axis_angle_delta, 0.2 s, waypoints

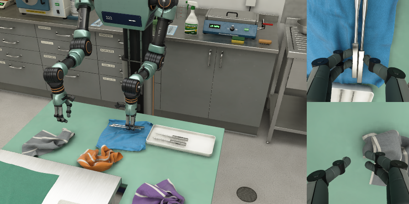R 595 -112 937, 0 12 -99, 100 1 0, 27, tips 0 -23 145, 12 21 147, -12 21 146. L 485 194 884, 0 -1 -100, -99 -14 0, 18, tips 0 18 146, 12 -17 147, -12 -17 147. Base. Camera 1690 709 1884, -79 -27 -55, -32 95 1

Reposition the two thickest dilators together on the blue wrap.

right position: 0.0 0.0 0.0; gripper: 2.7; thumb: 0.0 0.0 0.0; index: 0.0 0.1 0.0; middle: 0.0 0.0 0.0
left position: 1.1 0.4 0.0; rotation: 0.00 0.01 1.00 1.2; gripper: 0.3; thumb: 0.0 -2.5 -1.1; index: 0.0 2.0 -0.8; middle: 0.0 2.0 -0.9
base: 0.0 0.0 0.0
